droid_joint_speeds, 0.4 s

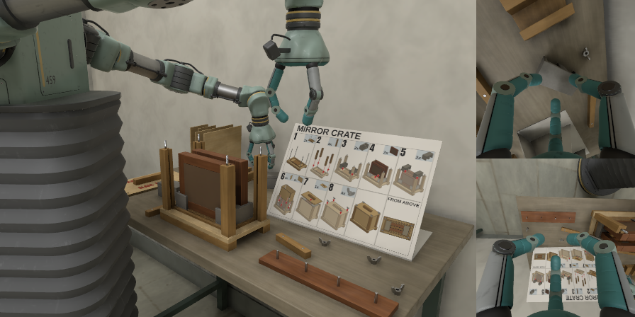R joints 101 17 -93 68 -119 115 84, 596 -92 1161, 0 0 -100, -34 94 0, 41, tips 0 -28 146, 25 14 146, -25 14 147. L joints 61 54 -72 61 -134 82 43, 558 528 894, 13 12 -98, 52 84 17, 48, tips 0 32 147, 28 -16 147, -27 -16 147. Torso joints 485. Base. Camera 508 -770 1261, -4 96 -26, 100 4 -1

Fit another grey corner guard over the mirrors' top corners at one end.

[0.00, 0.00, 0.00, 0.00, 0.00, 0.00, 0.00, 0.71, 0.000, 0.000, 0.000, 0.000, 0.000, 0.000, 0.000, 0.000, 0.000, -0.14, -0.15, 0.04, -0.28, 0.05, -0.21, -0.02, 0.51, 0.000, 0.027, 0.001, 0.022, -0.013, 0.000, -0.023, -0.012, 0.000, 0.000, 0.000, 0.000, 0.000]
